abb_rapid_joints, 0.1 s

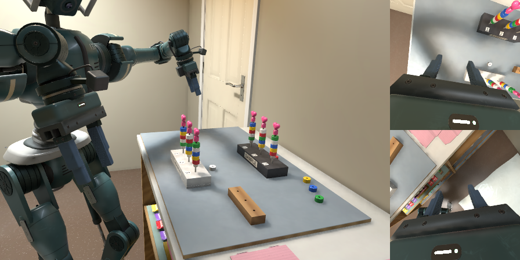R joints 112 67 -105 106 -89 75 27, 497 -316 245, 33 8 -94, 22 -98 0, 60. L joints 117 90 -99 136 -97 103 87, 330 390 254, 24 24 -94, 70 -71 0, 60. Torso joints 420. Base. Camera 844 -634 460, -43 85 -31, 89 45 2
T_ROB_R: MoveAbsJ [111.9,66.5,-104.9,106.5,-89.2,74.9,27.4], vmax, fine, tool0;
T_ROB_R: g_MoveTo 59.8;
T_ROB_L: MoveAbsJ [117.0,90.4,-99.0,135.9,-97.3,102.7,87.2], vmax, fine, tool0;
T_ROB_L: g_MoveTo 59.8;
Set_torso [420.3];
Set_base [0.0,0.0,0.0];

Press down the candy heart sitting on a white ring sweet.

T_ROB_R: MoveAbsJ [111.9,66.5,-104.9,106.5,-89.3,74.9,27.5], vmax, fine, tool0;
T_ROB_L: MoveAbsJ [116.9,100.4,-96.3,134.1,-99.3,104.1,74.9], vmax, fine, tool0;
Set_base [0.0,-0.1,0.0];
